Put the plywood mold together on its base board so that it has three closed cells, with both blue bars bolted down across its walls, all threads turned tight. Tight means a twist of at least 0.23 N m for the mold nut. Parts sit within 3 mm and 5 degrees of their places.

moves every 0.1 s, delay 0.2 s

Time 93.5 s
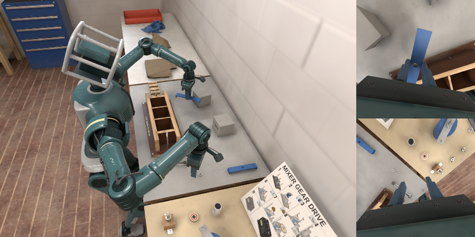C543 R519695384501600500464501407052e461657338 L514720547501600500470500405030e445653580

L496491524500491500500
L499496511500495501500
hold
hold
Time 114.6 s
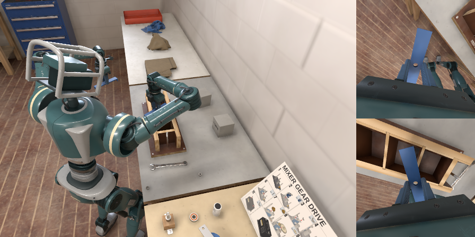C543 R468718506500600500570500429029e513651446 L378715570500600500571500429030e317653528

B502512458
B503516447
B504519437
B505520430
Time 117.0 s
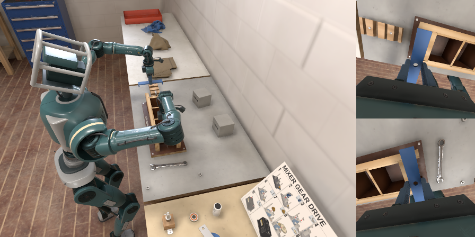C543 R485726472500600500523500403029e494655399 L455716572499600500523500403030e381653565

L513507499
R500500500 L510511499
L507513499
L503516500
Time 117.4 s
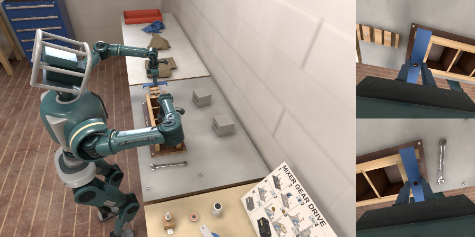C543 R485728472501600500523500403029e494656399 L461719572499600500523500403030e387655564

L502517500
L501517499
L500514499
L499509500
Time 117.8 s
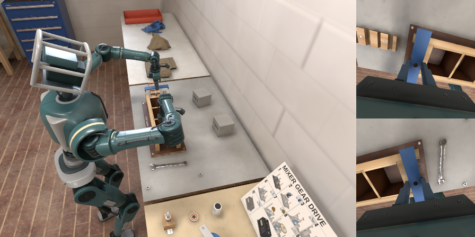C543 R485728472501600500523500403029e494656399 L462727572500600501523501403030e389659563

hold
L500499500
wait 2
L500499500
hold
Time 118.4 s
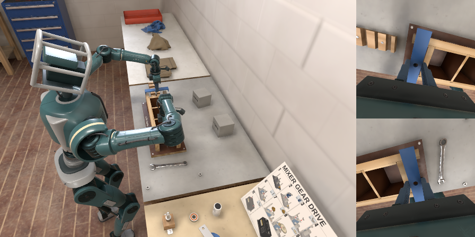C543 R485728472501600500523500403029e494656399 L462729572500600501523501403030e389660564

R501502499 L497500499
R501504498 L494501498
R501505498 L495501499
R500504499 L498501499
R500504500 L500502500
R499504500 L500504500
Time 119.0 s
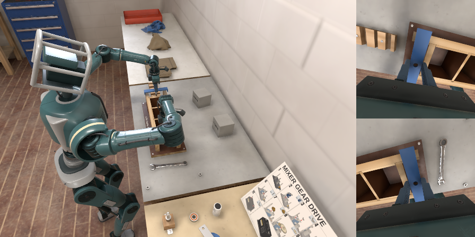C543 R485730471501600500523500403029e494657399 L460730571500600501523501403030e388660564

R499503500 L500505500
L500505500
hold
hold
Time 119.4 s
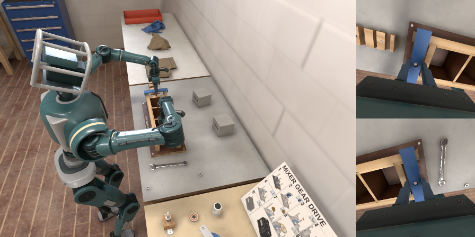C543 R485732472501600500523500403029e494657399 L461732571500600501523501403030e388661564

hold
R500504500 L499504499
R500509500 L499509499
R500510499 L500511500
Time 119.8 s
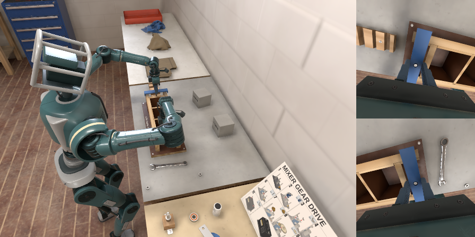C543 R485732472501600500523500403029e494658399 L460733571500600501523501403030e388662564

R500508499 L501508501
L500503500
hold
hold
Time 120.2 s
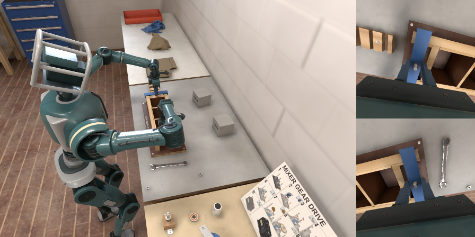C543 R485736471501600500523500403029e495660400 L460737571499600501523501403030e389664564

R500501500500499500510 L500501500500500500510
R500501500500500500506 L500501500500500500506
R500501500500500500500
hold
R500499500 L500499499
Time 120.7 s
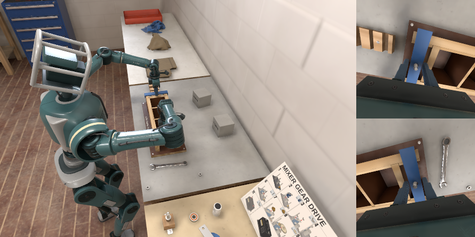C543 R485736471501600500523500403035e495660400 L460737571499600501523501403035e389664564

R500492500 L500492500
R500483500 L500483501
R501475500 L499473500e497484499
R502473499 L498467500500499500507
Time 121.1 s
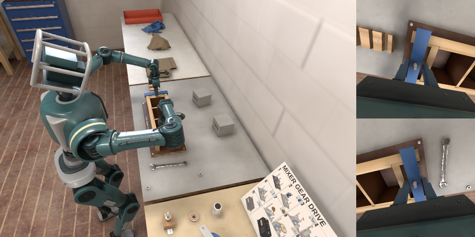C543 R485734471501600500523500403035e494658399 L460735571499600501523501403036e388662564

R505479495500502500500 L495470501500498500500
R511488489500504500500 L491476501500496500500
R521497479500507500500 L484477502500493500500
R530503470500510500500e497502470 L475474503500489500500
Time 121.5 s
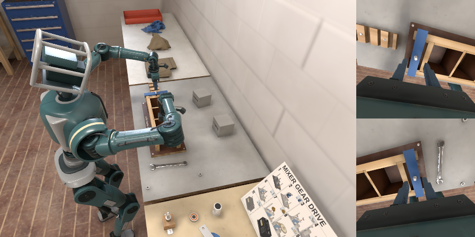C543 R487724470501600500521500402035e494655395 L459722571500600501525501403043e385655565

R537511463500512500500e496506465 L462472504500483500500
R542517459500514500500e495511464 L450472505500478500500
R543522457500515500500e494514466 L444475506500475500500
R543524457500515499500e494514472 L441479507500473501500
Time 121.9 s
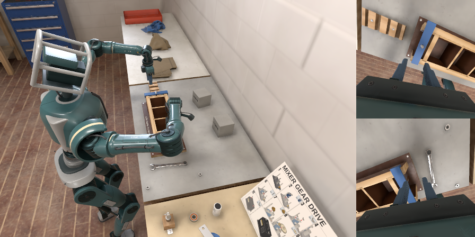C543 R501727456500600501506500400035e492657381 L446711572500600501545501410043e368650568

R542526458500514499500 L439481507500473501500
R540529459500513500500 L439482507500473500500
R536531463500512500500 L442483507500474500500
R531531470499510499500 L448485506500476501500
